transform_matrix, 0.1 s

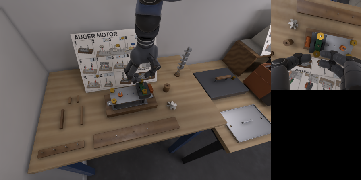R 873 -177 152, -1 -1 -100, 6 100 -1, 22, tips 0 -24 158, 15 21 159, -15 20 159. Base. Camera 530 34 588, 53 -28 -80, -42 -91 4
matrix: -0.998 0.065 -0.005 0.873 0.065 0.998 -0.008 -0.177 0.005 -0.009 -1.000 0.152; gripper: 0.022; thumb: 0.000 -0.024 0.158; index: 0.015 0.021 0.159; middle: -0.015 0.020 0.159
base: 0.000 0.000 0.000

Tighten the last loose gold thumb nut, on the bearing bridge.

matrix: -0.998 0.063 -0.004 0.873 0.063 0.998 -0.008 -0.177 0.003 -0.008 -1.000 0.143; thumb: 0.000 -0.023 0.158; index: 0.015 0.021 0.160; middle: -0.015 0.021 0.159
